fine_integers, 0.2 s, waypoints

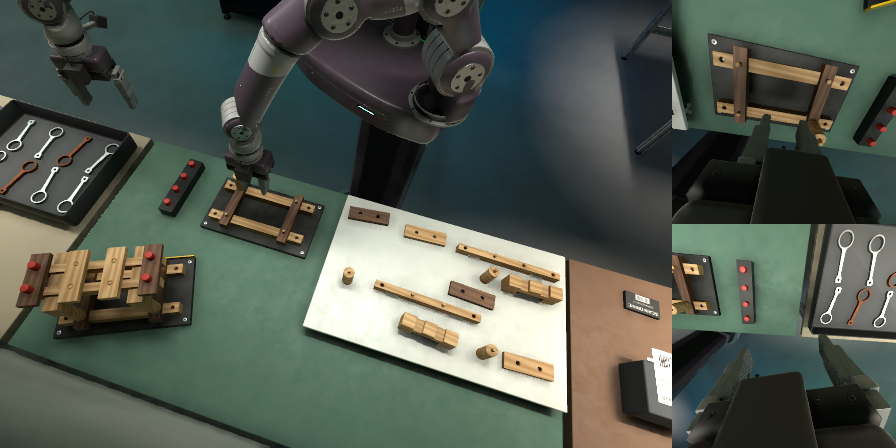R 511 -396 224, 0 0 -100, 64 -77 0, 94. L 393 -58 99, 0 -2 -100, 42 -91 2, 38. Base. Camera 650 388 819, -38 -28 -88, -67 74 5
51052,-39636,22440,-29541,-10669,32,9400,39326,-5834,9882,30511,6785,-24,3785,0,0,0

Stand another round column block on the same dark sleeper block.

51041,-39657,22439,-29555,-10673,27,9400,39387,-460,10100,30607,6803,24,3785,9,4,-5
